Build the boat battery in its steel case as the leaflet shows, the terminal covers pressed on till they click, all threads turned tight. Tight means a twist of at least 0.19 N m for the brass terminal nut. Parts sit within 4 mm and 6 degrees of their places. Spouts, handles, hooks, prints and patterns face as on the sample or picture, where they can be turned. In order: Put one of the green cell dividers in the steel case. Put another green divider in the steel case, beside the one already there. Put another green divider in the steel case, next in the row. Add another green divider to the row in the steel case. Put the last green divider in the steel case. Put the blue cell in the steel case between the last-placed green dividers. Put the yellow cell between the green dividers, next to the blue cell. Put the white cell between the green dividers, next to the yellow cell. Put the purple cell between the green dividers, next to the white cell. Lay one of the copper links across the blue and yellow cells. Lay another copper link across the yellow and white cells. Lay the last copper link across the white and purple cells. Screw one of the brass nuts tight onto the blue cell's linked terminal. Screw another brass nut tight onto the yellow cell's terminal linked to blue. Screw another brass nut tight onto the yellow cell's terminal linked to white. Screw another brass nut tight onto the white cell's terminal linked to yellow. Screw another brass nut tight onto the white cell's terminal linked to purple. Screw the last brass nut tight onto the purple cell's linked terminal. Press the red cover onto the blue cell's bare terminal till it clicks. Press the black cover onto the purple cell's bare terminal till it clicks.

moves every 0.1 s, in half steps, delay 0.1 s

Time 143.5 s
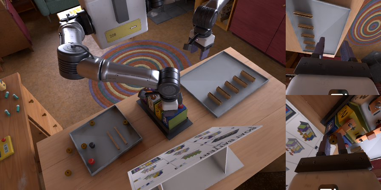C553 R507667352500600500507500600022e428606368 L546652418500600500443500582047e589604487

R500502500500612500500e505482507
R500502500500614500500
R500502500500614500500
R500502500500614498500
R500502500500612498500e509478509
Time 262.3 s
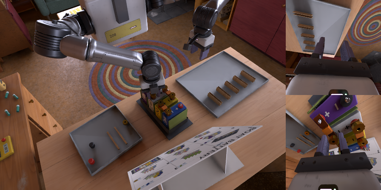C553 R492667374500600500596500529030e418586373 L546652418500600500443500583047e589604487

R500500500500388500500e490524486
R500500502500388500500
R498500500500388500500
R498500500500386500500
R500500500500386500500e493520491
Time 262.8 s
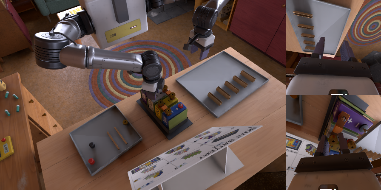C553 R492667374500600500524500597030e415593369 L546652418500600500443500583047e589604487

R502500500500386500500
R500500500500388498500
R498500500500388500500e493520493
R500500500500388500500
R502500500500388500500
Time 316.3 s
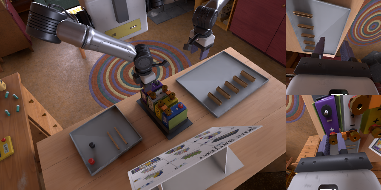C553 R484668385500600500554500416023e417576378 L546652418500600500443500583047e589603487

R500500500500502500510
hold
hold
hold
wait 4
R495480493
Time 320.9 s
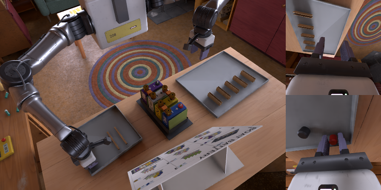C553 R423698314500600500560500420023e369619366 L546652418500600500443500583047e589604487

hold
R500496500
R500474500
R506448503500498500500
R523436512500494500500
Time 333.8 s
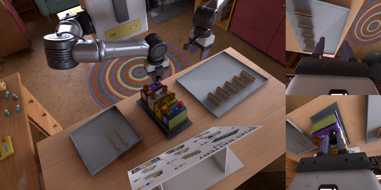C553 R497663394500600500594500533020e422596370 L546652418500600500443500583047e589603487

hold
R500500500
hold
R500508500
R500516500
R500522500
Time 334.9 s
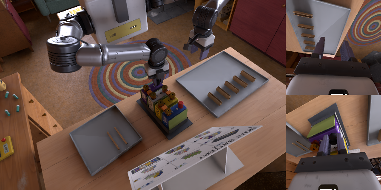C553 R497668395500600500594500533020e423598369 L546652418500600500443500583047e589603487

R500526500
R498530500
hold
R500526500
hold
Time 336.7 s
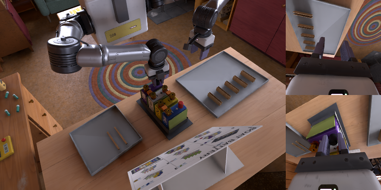C553 R497669394500600500594500534029e423599369 L546652418500600500443500583047e589603487

hold
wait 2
R496478499500500500529
R489454494
R471448479
R453454466e438474497
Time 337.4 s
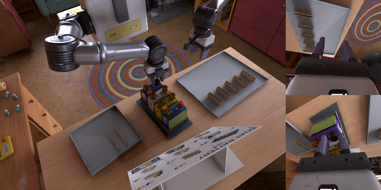C553 R496664394500600500594500534030e421596369 L546652418500600500443500583047e589603487

R434460455e420478496
R423464450
R419468445
R421470447
R427472450
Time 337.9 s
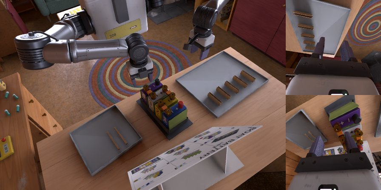C553 R479654382500600500594500534059e400592368 L546652418500600500443500583047e589604487

R436476458
R452482468
R467488479
R484494487
hold
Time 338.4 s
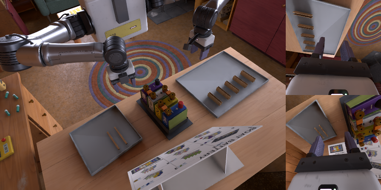C553 R463648372500600500594500534059e381594369 L546652418500600500443500583047e589604487

hold
hold
hold
hold
hold
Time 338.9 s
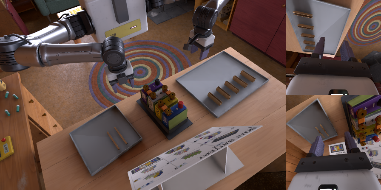C553 R463647372500600500594500534059e381593369 L546652418500600500443500582047e589604487

hold
hold
hold
hold
hold
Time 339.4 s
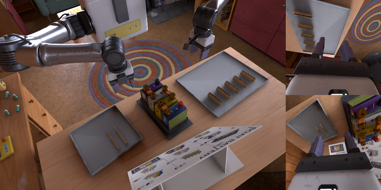C553 R463647372500600500594500534059e382593369 L546652418500600500443500583047e589604487

done
